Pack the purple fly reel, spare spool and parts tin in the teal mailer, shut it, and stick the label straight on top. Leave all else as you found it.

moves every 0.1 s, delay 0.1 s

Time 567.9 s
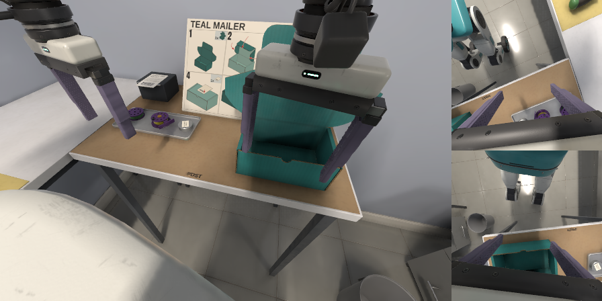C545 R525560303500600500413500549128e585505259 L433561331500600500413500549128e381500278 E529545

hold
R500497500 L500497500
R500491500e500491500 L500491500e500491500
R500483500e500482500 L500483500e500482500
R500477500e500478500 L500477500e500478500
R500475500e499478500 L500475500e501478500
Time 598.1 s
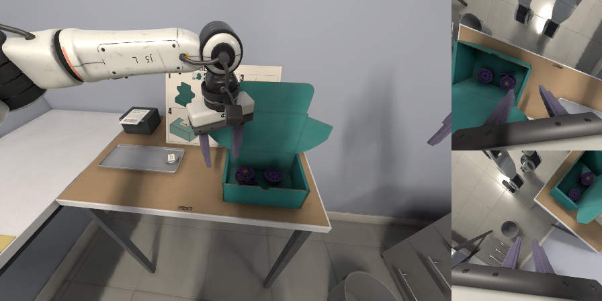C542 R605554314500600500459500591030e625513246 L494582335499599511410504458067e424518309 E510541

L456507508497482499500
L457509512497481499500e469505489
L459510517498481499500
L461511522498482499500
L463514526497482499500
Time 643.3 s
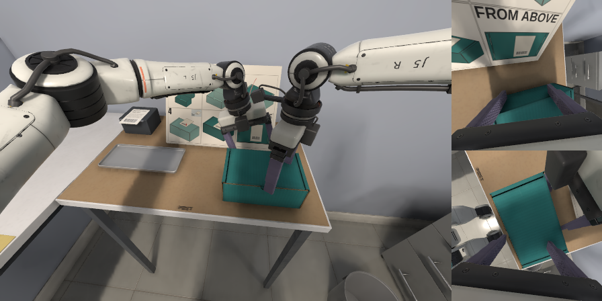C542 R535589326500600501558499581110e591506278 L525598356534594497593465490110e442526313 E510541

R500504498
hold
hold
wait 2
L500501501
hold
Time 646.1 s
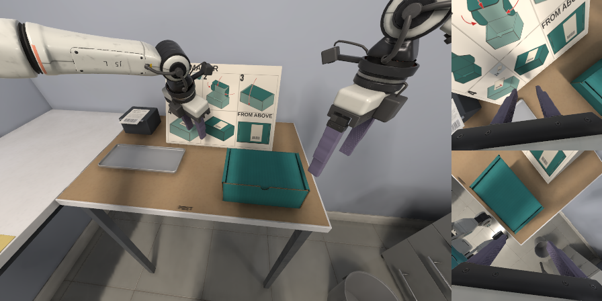C542 R561571321500600500585500553110e607500261 L472588375503592539576523440050e412511303 E510541

R521492496500510499500e507495487 L465499507511511510500
R522492496500510500500 L466498507511511509500e471507486
R521492497500510500500 L465498507511511509500e468513485
R521492497500510500500 L465499507511511509500e468518484
R522492496500510499500 L465499507511511509500e468519481
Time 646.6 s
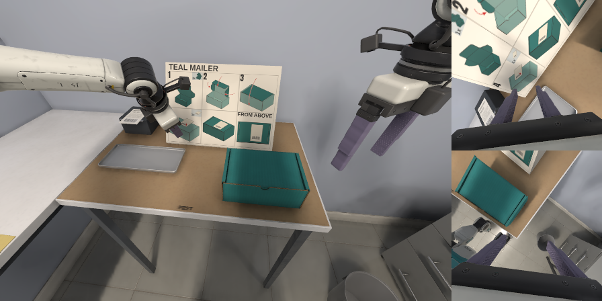C542 R573566319500600500594500535110e612499254 L453587379498581558555549433050e396514295 E510541

R522492495499510499500 L465498507511511509500e470518479
R522491496499510500500 L465497506512511509500e469523476
R523491496500509500500 L464498506512511509500
R523491496500509499500 L463498507511511509500
R524491496500510499500 L463498506511511509500
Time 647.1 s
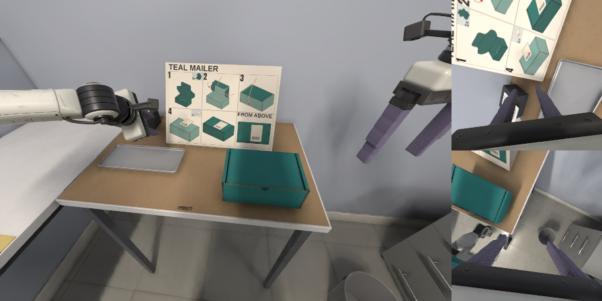C542 R585562317500600500599500517110e616499248 L433586383499566575530572437050e379526283 E510541

R524491496500510500500 L462499506511511509500
R525491496500510500500 L461499507511511508500
R525491496500509500500 L461499507511511508500e484520470
R521492496500508499500 L465500508510509508500e488517477
R517493497500507499500 L471501508508507506500
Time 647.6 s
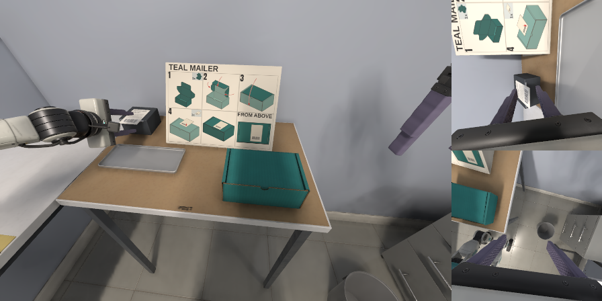C542 R598557315500600500600500499110e620501243 L414585386506551586507586449050e368536266 E510541

R512496498 L483501507505504503500
R506498499499501500500 L493501505502502502500
L499500503501501501500
L500500501
L500500500
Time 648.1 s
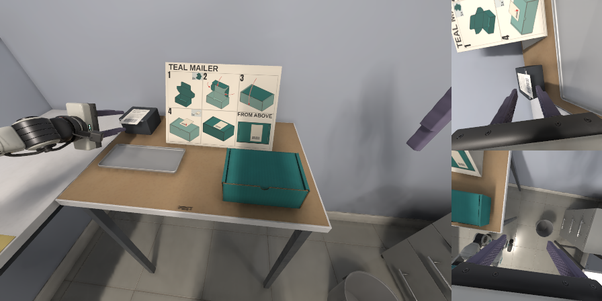C542 R604554313500600500600500491110e621501241 L403585389511542590494591458050e366538262 E510541

hold
R500500500500501500460
R500500500500501500460 L500502504
R500500500501500500460 L501503508500499500500
L502505512
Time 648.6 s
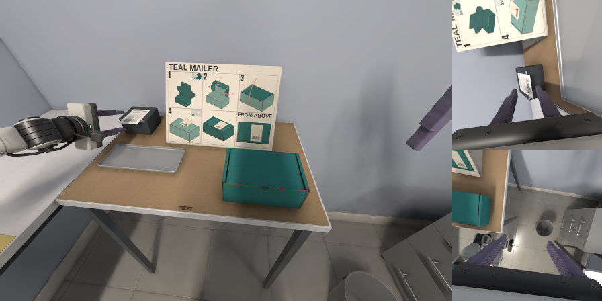C542 R604554313500600500600500490110e621500242 L403586391511542590495591458050e367538263 E510541

R500500500500500500460 L502507515
R500500500499500500460 L502508517
R500500500500500500460 L502508516
R500500500500500500460 L502505511
R500500500500500500460 L501502506
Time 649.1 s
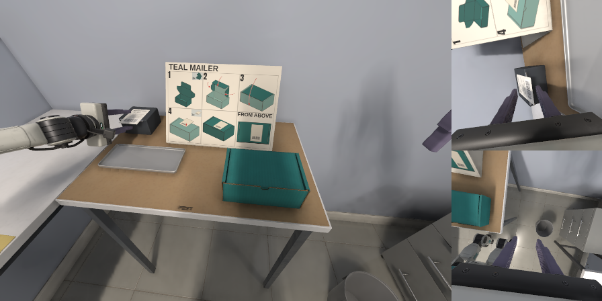C542 R604554313500600500600500490051e621501241 L404589398511542590495591458050e370538271 E510541

R500500500500500500469
hold
R500500500 L499500500
hold
hold
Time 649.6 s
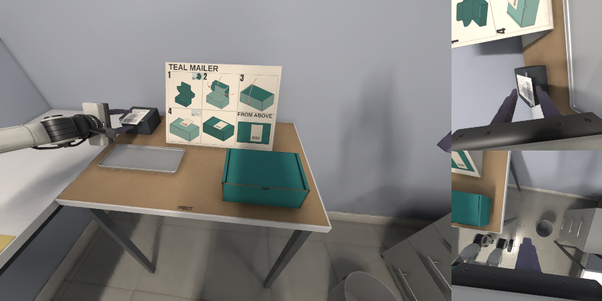C542 R604554313500600500600500490000e621501241 L404590400510542590495591458050e371538273 E510541

hold
L500500500500500499460
L500500500500500499460
L500500500500500500460
L500500500500500500460
L500500500500500500477
hold
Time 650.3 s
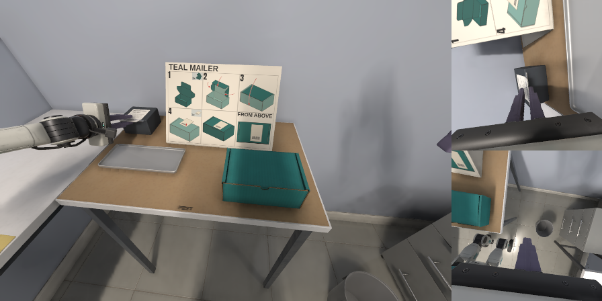C542 R604554313500600500600500490000e621501241 L405590400511542590495591458010e371538273 E510541

hold
hold
hold
hold
R496502503 L500498500
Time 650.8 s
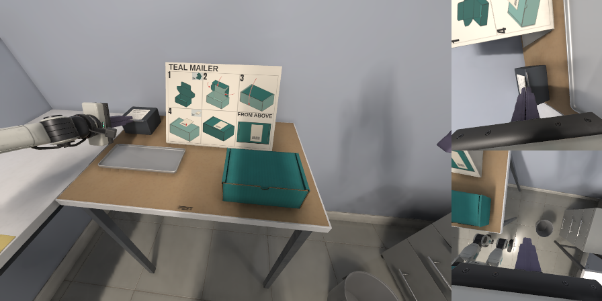C542 R604554313500600500600500490000e621501241 L404590400511542590495591458000e371538273 E510541

R488505507 L500494501
R477508513 L501487501
R468511519e485493520 L501482502
R463514521e482493524 L500476503
R462514522e481496526 L500472504
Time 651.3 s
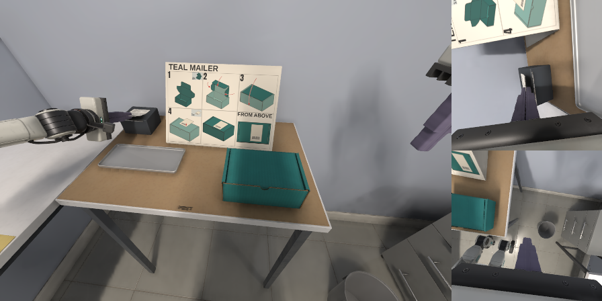C542 R595558319500600500600500490000e616499248 L405585401511542590495591458000e371536272 E510541

R462514522e480498526 L504468501499500500500
R462514522e478499526 L510466494498500501500
R462514522 L519469483498500501500
R462514522 L529475473497500500500
R462514522 L535481468496499500500
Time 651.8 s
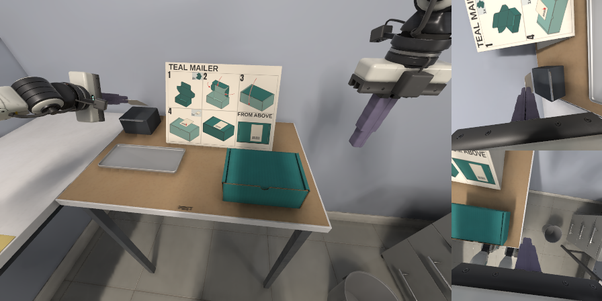C542 R573566331500600499600500490000e604498263 L409568398510544589495590456000e370531270 E510541

R463514523 L538485466495499500500
R466513521 L539488466495500500500
R471511517 L541490467496500501500
R479508512 L543492468496500501500
R489504507 L545493470495500500500
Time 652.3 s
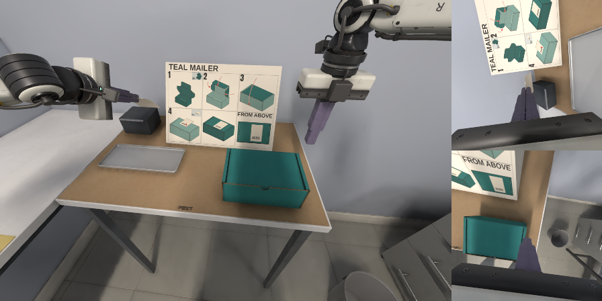C542 R554573343500600499600500490000e589502277 L430559379509551585494586449000e370528269 E510541

R496501503 L546494472494500500500e516477520
L547495473495500500500e522473523
L547497475495500501500e526473525
R500500500 L548499477495500501500e531473527
L550500479494500500500e536474527
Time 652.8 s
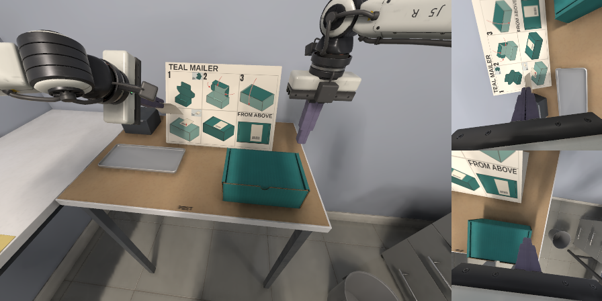C542 R551574344500600500600500490000e586503278 L456556363509559580494581441000e380516281 E510541

L551501480494500500500e541475526
L551502481495501500500e544478524
L551504483495501500500e547481522
L551505484495500500500e550484520
L551505485495500501500e551488517
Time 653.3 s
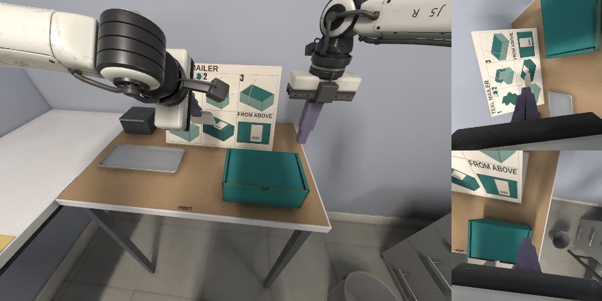C542 R551574344500600500600500490000e586503278 L484557352508567574493574433000e404503295 E510541

L551506485495501500500e551492513
L551507485496501500500
L551507486496500500500
L551507487496500500500
L547507488497501500500
